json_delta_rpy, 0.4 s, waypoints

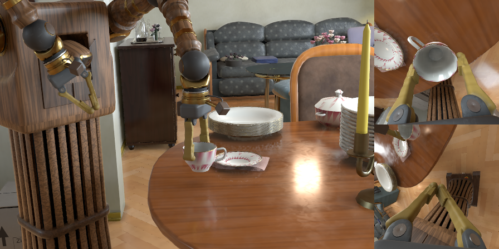R 362 -88 206, 21 45 -87, -37 -79 -50, 0. L 560 77 93, 0 0 -100, 30 -95 0, 81. Camera 1317 -727 450, -68 69 -26, 72 69 -4

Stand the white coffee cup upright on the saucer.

{"right": {"position": {"x": 0.1, "y": 0.2, "z": 0.2}, "rotation": {"roll": 0.0, "pitch": -0.1, "yaw": 0.0}}, "left": {"position": {"x": -7.5, "y": 131.1, "z": 15.4}, "rotation": {"roll": 0.0, "pitch": 0.2, "yaw": 0.0}, "grip": 0.72}}
